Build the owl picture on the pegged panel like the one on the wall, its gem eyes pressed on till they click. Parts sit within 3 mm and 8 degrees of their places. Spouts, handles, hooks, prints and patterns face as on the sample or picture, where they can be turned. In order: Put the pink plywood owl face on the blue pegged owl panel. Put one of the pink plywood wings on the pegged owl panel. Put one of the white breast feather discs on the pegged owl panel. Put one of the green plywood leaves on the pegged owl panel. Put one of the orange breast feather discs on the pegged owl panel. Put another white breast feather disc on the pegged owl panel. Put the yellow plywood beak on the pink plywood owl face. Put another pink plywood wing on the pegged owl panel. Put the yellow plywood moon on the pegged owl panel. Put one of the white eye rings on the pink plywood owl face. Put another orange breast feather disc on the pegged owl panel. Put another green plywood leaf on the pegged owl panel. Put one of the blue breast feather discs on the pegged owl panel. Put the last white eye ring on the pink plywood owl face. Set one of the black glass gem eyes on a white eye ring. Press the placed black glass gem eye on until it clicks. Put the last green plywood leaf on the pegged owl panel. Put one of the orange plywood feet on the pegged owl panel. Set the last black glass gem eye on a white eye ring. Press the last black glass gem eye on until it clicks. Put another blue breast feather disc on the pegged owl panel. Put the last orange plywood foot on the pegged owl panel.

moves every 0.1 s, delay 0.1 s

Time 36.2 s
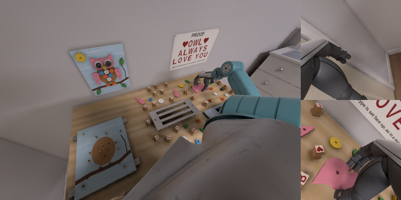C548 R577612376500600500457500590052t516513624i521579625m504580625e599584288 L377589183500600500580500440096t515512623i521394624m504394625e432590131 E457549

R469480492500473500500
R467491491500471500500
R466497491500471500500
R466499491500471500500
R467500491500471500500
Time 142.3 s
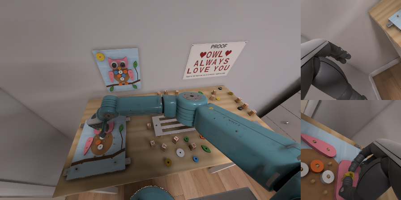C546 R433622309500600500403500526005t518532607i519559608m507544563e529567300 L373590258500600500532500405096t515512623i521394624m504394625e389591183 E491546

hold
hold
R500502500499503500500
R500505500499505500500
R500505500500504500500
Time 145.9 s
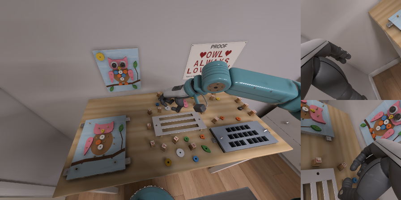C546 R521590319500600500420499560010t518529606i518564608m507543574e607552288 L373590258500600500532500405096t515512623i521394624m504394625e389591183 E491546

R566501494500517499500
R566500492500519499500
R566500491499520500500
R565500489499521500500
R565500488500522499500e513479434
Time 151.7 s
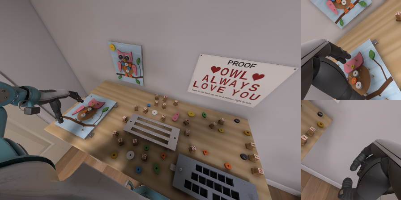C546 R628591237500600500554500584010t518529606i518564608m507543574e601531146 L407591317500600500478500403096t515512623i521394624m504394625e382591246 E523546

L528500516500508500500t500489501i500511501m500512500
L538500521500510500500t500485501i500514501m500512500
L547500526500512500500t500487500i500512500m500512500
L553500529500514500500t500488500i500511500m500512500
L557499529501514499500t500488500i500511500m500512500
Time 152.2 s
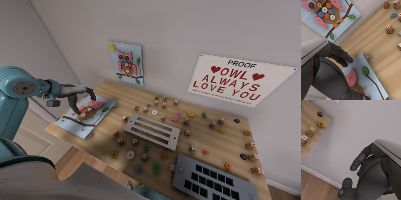C546 R628591237500600500554500584010t518529606i518564608m507543574e601531146 L423591326500600500463500407074t515497624i521410626m504407625e378585259 E523546

L556499528501512499500t500486500i500512500m500512500
L548500522501509499500t500494500i500507500
L538500517500506499500t500492499i500504499m500503499e505469536
L533500515500504499500t500501500i500502500m500502500e516494532
L537500516t500497500i500504500m500504500e530518534
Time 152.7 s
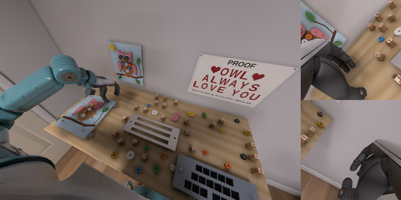C546 R628591237500600500554500584010t518529606i518564608m507543574e601531146 L449591339499600500446499416045t515483624i521423625m504423625e377565283 E523546

L546500517t500494500i500505500m500503500e544528539
L553499517t500501500i500501500m500501500e554528540
L558499515501496499500t500496500i500503500m500502500
L561499512501491499500t500501500i500499500m500501500
L562499508501484500500
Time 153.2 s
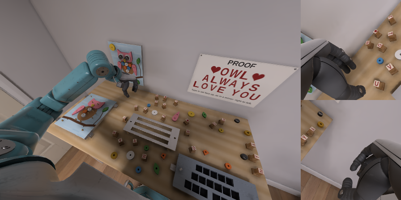C546 R628591237500600500554500584010t518529606i518564608m507543574e601531146 L477591348500600500448500414038t515479624i521428625m504426625e408578306 E523546

L560499503500479500500i500499500
L555500497501475500500
L548500494501473500500
L541500491500473499500e552485510
L537500490500473499500e534458519
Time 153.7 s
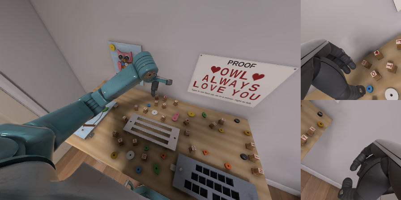C546 R628591237500600500554500584010t518529606i518564608m507543574e601531146 L503591348500600500483500401038t515479624i521427625m504426625e438580314 E523546

L533503489500473500500e528440522
L529506489500471500500e534442514
L528509488500470500500e540452504
L527512488500470499500e546465495
L527517487500471499500e547480487
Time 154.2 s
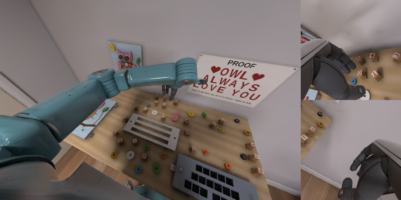C546 R628591237500600500554500584010t518529606i518564608m507543574e601531146 L521593342499600500534500406038t515479624i521427625m504426625e458555321 E523546

L526523486500472499500e549493481
L524532486500473500500e546501477
L521539489500476500500e541511474
L514538493501484500500
L507533496501492499500
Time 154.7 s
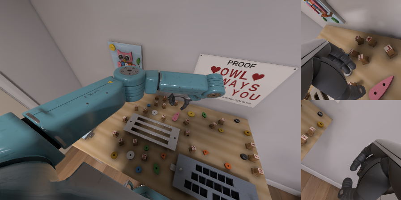C546 R628591237500600500554500584010t518529606i518564608m507543574e601531146 L534607336500600500575500434038t515479624i521427625m504426625e482552310 E523546

L502523499500497499500
L501513500
L500505500500500500500
hold
hold
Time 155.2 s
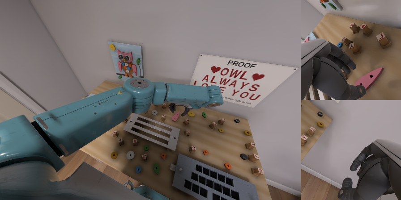C546 R628591237500600500554500584010t518529606i518564608m507543574e601531146 L536618334500600500580500440038t515479624i521427625m504426625e486558306 E523546

L498507502500499500500
L497514504
L497522503500499500500
L498525502
L500520500
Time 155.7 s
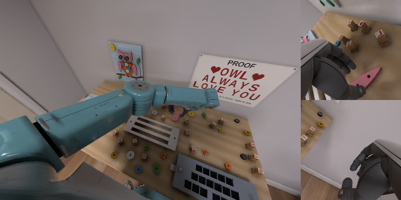C546 R628591237500600500554500584010t518529606i518564608m507543574e601531146 L535625336500600500581500441038t515479624i521427625m504426625e487562304 E523546

L500511500
L500505500
hold
hold
Lt500498500i500502500m500502500
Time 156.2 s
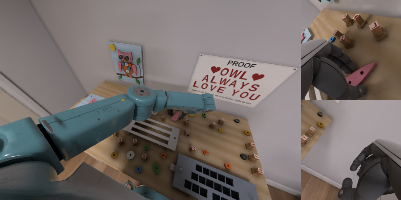C546 R629591237500600500554500584010t518529606i518564608m507543574e601531146 L535629336500600500581500441038t515479624i521427625m504426625e487564303 E523546

Lt500496500i500505500m500505500
hold
Lt500496500i500505500m500505500
Lt500496500i500505500m500505500
Lt500496500i500505500
Lt500496500i500505500m500505500
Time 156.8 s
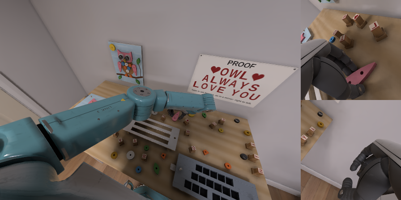C546 R628591237500600500554500584010t518529606i518564608m507543574e601531146 L535629336500600500581500441029t515476624i521431626m504433625e487564303 E523546

Lt500501500i500506500m499500500
Li500506500m500499500
Li500506500
Lt500495499i500503499m500502499
Lt501489498i500505498m500504499
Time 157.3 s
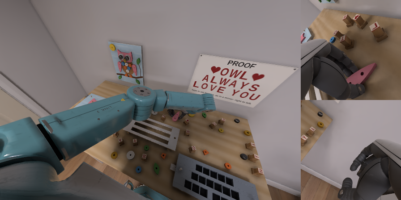C546 R629591237500600500554500584010t518529606i518564608m507543574e601531146 L535629336500600501581500441027t515477625i521437626m504434625e487564303 E523546

Lt501484497i500507497m500506499
Li500508497
Li500509497m500505498
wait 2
L500493500
L498484500500501500500
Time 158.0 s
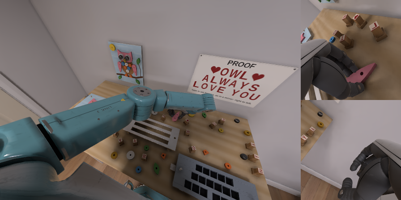C546 R628591237500600500554500584010t518529606i518564608m507543574e601531146 L535629336500600500581500441023t515474624i522438625m504435625e487563303 E523546

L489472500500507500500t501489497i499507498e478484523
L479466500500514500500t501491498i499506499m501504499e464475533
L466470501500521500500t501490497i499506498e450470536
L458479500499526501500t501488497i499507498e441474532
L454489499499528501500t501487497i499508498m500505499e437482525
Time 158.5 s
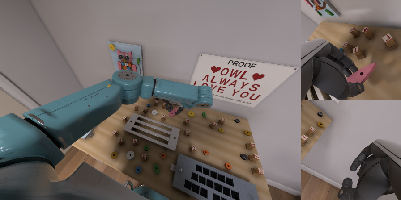C546 R628591236500600500554500584010t518529606i518564608m507543574e600531146 L527616336501600501568500427023t516474624i521437626m504435625e473554315 E523546

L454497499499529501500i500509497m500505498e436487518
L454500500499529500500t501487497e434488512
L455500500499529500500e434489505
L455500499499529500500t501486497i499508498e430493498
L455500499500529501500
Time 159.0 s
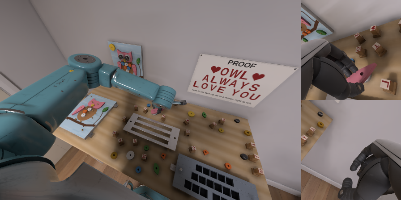C546 R628591237500600500554500584010t518529606i518564608m507543574e600531146 L503613336500600500522500402021t516474624i521439625m504436625e439546324 E523546

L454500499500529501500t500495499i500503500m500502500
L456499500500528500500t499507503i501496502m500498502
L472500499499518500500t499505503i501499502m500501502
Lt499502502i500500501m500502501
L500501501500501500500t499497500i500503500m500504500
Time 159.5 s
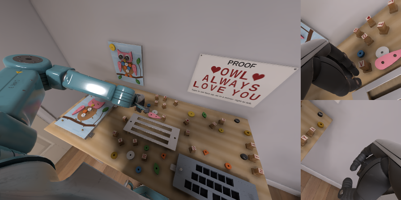C546 R629591237500600500554500584010t518529606i518564608m507543574e601531146 L482613335500600500475500403009t516465624i521444625m505439625e405544315 E523546

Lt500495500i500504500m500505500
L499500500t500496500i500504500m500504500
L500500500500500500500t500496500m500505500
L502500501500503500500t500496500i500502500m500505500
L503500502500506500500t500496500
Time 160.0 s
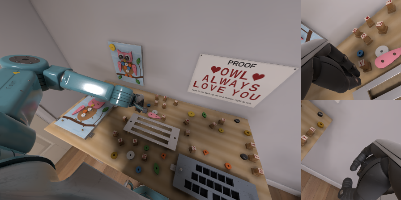C546 R628591237500600500554500584010t518529606i518564608m507543574e601531146 L481613335500600500473500404000t515461624i521448625m505446625e404544315 E523546

L505500503500512500500t500496499i500503499m500501499
L508500504500517500500t501491497i499507498m500502499
L510500505500522500500t500494498i499505498m500501499
L511500506500526500500t500497499i499504499m500501500
L512500507500528500500e498493499
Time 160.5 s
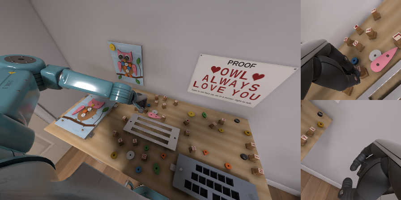C546 R628591237500600500554500584010t518529606i518564608m507543574e600531146 L485613337500600500450500413000t515458624i521449626m505449625e402543314 E523546

L513500507500528500500t501497499e504490502
L513500506500528500500e508488504
L513500506500528500500t501496499
L512500507500528500500
L512500508500528500500
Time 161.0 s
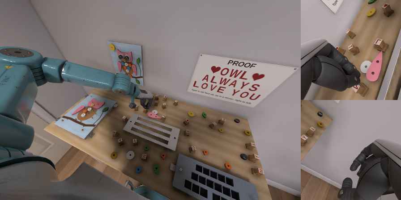C546 R628591237500600500554500584010t518529606i518564608m507543574e600531146 L491613340500600500414500449000t515459624i521449626m505449625e404538315 E523546

L513501508500528500500i500503499
L513503507500528500500
L512510506500528500500
L512518505500527499500
L510526503500521499500t501497499
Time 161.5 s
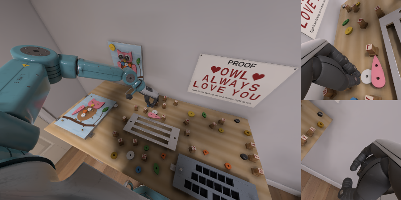C546 R628591237500600500554500584010t518529606i518564608m507543574e600531146 L498615345499600500400499496000t515459624i521449626m505449625e413540319 E523546

L506529502500513500500
L503524501500506500500i500502499
L501515500
L500507500
L499503500501500500500t500496499i500503499
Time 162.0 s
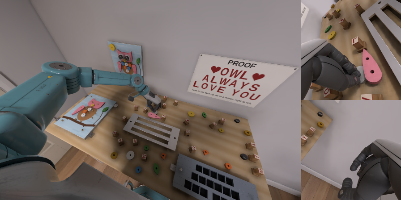C546 R628591236500600500554500584010t518529606i518564608m507543574e600531146 L501626346500600499402500518000t515459624i522449626m505449625e421552321 E523546

Lt501491497i499506498m500502499
Lt501486495i498510496m500504498
hold
L501502500i499509496
L503501500
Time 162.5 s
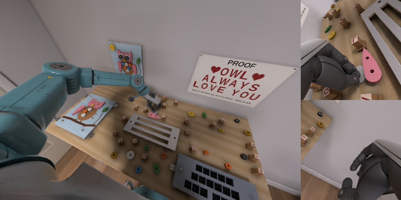C546 R628591237500600500554500584010t518529606i518564608m507543574e600531146 L501627346500600500402500518000t514457624i521450625m504450624e420552321 E523546

L507501500
L511501500e511498503
L514501500e514498503
L515501501e514500503
L515501501e514501503
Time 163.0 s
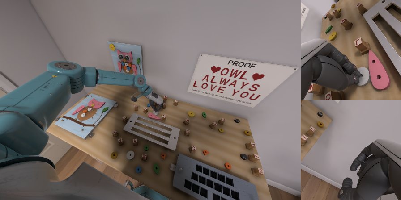C546 R628591237500600500554500584010t518529606i518564608m507543574e601531146 L506627346500600500402500518000t514457624i521450625m504450624e425552322 E523546

L515501501
L514501501
L512501500
L508501500t502492497i499507497m500501499
L505501500t502495499i499505499
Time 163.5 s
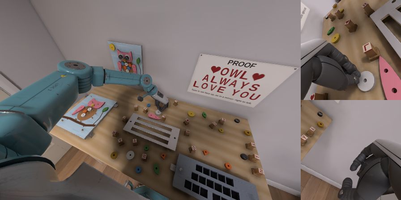C546 R628591236500600500554500584010t518529606i518564608m507543574e600531146 L513626346500600500402500518000t514457624i521450625m504450624e432552323 E523546

L502500501
L501498500t502495498m500501500
L500495500i499505498
L500491500t502493498
L499491501t502491497i499506497m500502499
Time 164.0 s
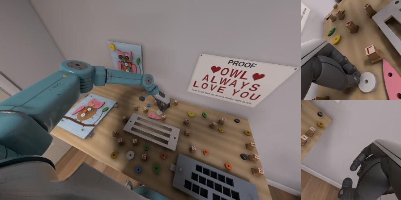C546 R628591236500600500554500584010t518529606i518564608m507543574e600531145 L515626346500600500402500518000t514458624i521449626m504450625e432552323 E523546

Lt502490497i499507497
Lt502490496i499508497m500503499
Lt502490496
Lt501498499i500503499m501500500
L499500499500498500500
L496500497500495500500t501498499i501502499
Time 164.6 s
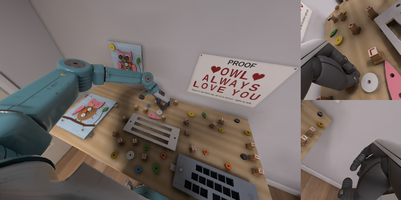C546 R628591236500600500554500584010t518529606i518564608m507543574e600531146 L514623346500600500402500518000t514457624i521449626m504450625e432550323 E523546

L491500496500489500500
L487500494500484500500m499501500
L485500492500480500500e484475498
L484500491500479500500e488473498
L483500491499478500500e487481497
